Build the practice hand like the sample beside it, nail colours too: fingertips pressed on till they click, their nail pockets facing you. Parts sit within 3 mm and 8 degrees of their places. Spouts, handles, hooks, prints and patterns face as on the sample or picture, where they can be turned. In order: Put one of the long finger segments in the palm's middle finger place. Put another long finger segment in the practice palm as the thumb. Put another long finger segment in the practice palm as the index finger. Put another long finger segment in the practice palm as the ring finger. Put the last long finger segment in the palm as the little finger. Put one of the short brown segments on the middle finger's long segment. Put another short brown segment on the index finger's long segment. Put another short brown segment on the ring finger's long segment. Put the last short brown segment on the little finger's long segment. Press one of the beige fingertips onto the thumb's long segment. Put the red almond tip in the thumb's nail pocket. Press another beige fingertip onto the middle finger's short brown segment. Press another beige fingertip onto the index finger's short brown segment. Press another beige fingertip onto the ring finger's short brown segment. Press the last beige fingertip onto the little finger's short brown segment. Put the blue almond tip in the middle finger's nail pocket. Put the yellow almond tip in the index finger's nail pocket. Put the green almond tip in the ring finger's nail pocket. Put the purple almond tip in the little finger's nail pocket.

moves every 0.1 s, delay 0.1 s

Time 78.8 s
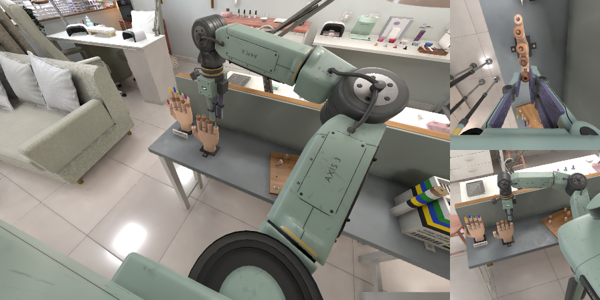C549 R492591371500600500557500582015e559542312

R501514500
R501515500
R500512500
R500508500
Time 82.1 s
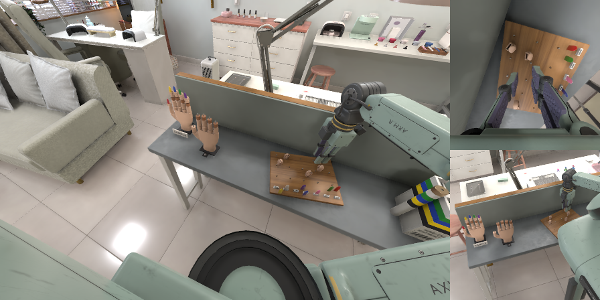C549 R592620345500600500501500400025e594553255

R508510498
R502503500500500500500
hold
hold
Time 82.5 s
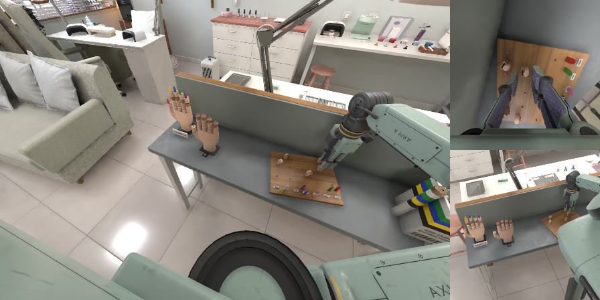C549 R598624344500600500496500400025e595555254

R499504500500501500500
R499510500500503500500
R500516500500503500500
R500518500
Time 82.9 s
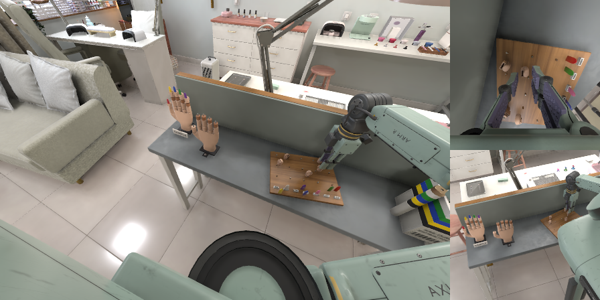C549 R597626344500600500494500400025e595556254

R500515500
R500509500500500500483
R500504500
R500502500
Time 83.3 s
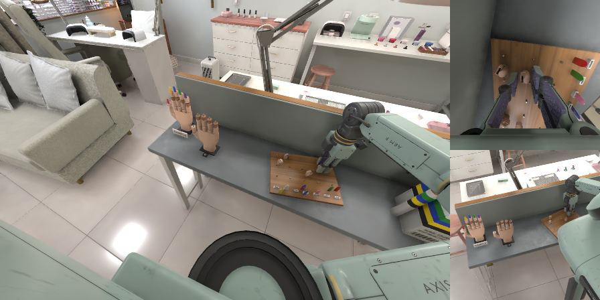C549 R597632344500600500493500400024e596558255

hold
hold
R498488500
R493474502500499500500
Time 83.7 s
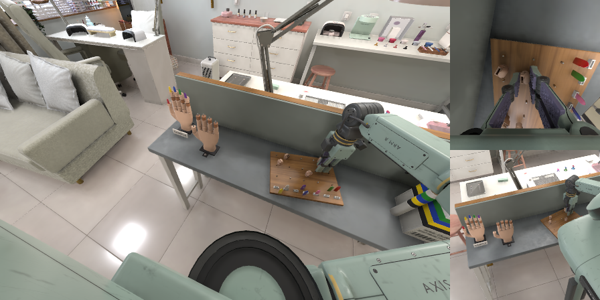C549 R598632344500600500493500400017e596558255

R476466507500493499500
R457466513500485500500e495486512
R445471517500476500500
R441476518500469500500
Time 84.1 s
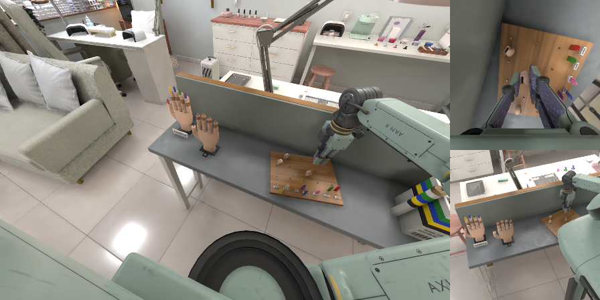C549 R588620347500600500503500400016e594552257

R440479518500463500500
R440479517500460501500
R439479518500457501500
R439480518500455500500
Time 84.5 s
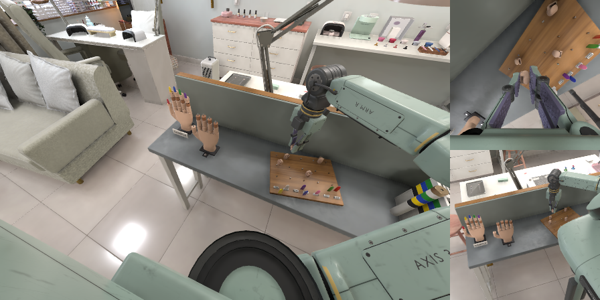C549 R563610354500600500551500414016e591549268

R438479519500453500500
R440479518499453500500
R440479518499452501500
R439479518500451501500
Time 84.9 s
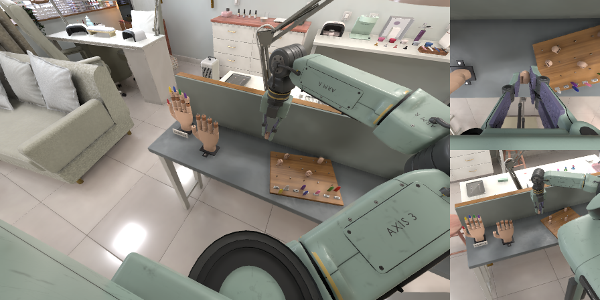C549 R538602362501600500593499463016e584547284

R439479518501452501500
R441479518501454500500
R440480518500455500500
R440480518500457500500
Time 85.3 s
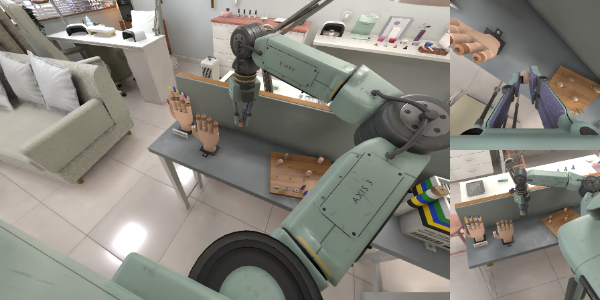C549 R513593369500600500595500532016e572547303

R440480518500461500500
R440479518501464500500
R439482518501469501500
R442488517501477501500
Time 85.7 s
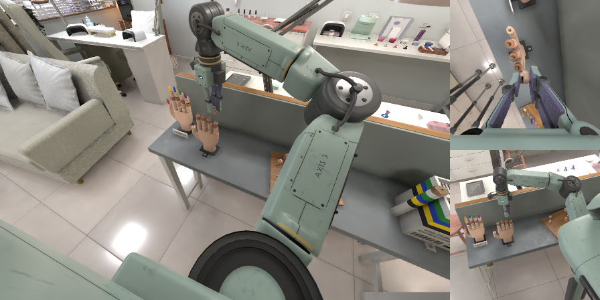C549 R487584377501600499562500579016e552545318

R456504513501487500500
R472521508501495500500
R489540504
R497550502e509527506
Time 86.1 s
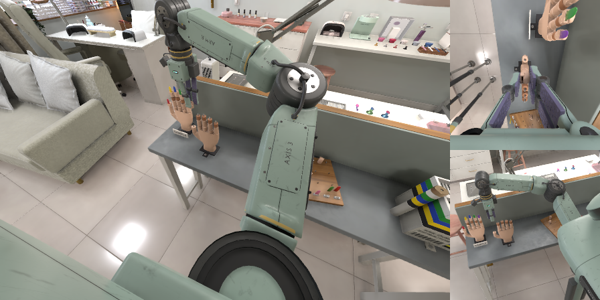C549 R468585382501600500543500591016e536546327

R501545501
R501530500
R500514499
hold
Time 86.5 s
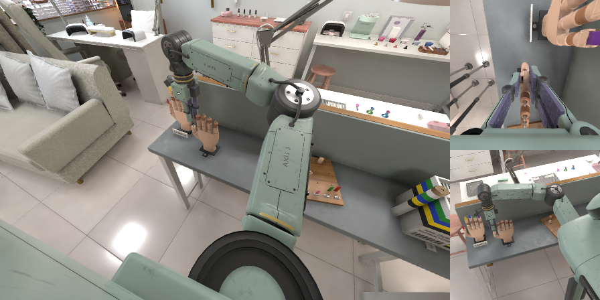C549 R468602382500600500543500590016e539555328

hold
hold
R501502500
R501505500
R500508500
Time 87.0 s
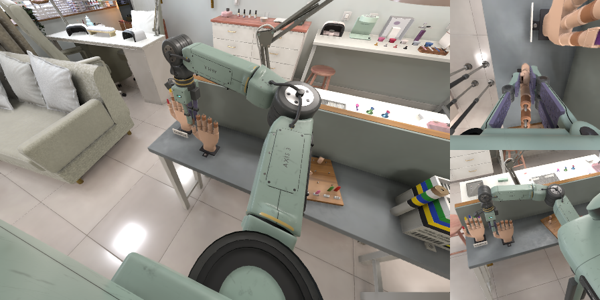C549 R468603382500600500543500590016e539556329

R500508500
R500509500
R500510500
R500512500
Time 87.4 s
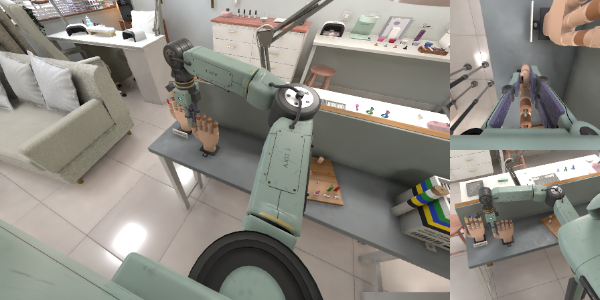C549 R468606382500600501543499590016e540557329

R500513500
R500514500
R500513500
hold
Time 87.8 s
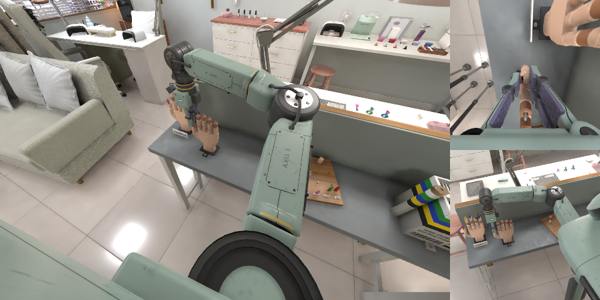C549 R468607383500600501543499590016e540558329

hold
R500508500
R500503500499500500510
R500501500499500500509
hold
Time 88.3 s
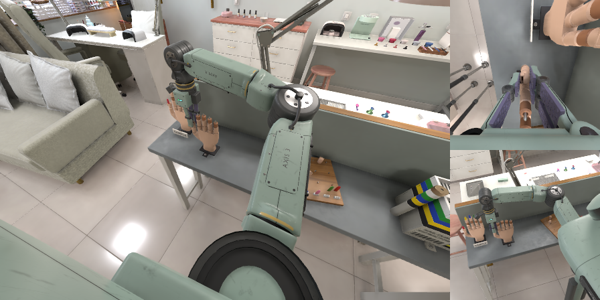C549 R468607382500600500543500590017e540557329

hold
hold
hold
hold
